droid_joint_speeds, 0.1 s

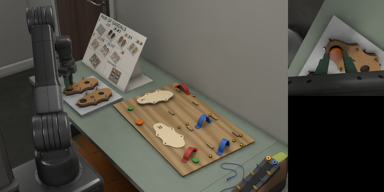R joints -65 62 60 0 57 -65, 392 549 62, 0 0 -100, 77 64 0, 32. Torso joints 496. Base. Camera -298 -968 1071, 50 66 -55, 79 -61 -1

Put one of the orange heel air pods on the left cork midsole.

[0.00, 0.05, 0.00, 0.00, -0.05, 0.00, 1.00, 0.000, 0.000, 0.000, 0.00]
